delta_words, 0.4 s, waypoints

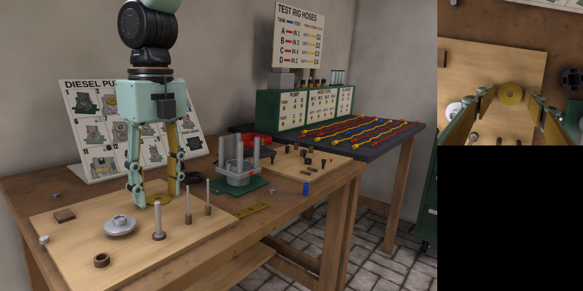R -135 259 569, 0 100 0, 72 0 70, 73. Camera 283, 0 26 97, 100 -1 0

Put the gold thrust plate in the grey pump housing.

R right 0 tipaway 0 close 24
